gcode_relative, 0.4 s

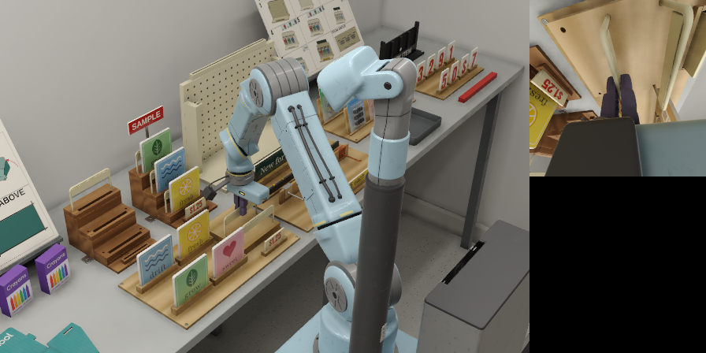R 539 -210 926, 0 1 -100, -100 0 0, 4. Base. Camera -451 921 2017, 52 -65 -55, -78 -63 1

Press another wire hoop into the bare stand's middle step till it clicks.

G91 G1 X1.6 Y1.3 Z35.4 A0.0 B0.0 C0.0 S0.0
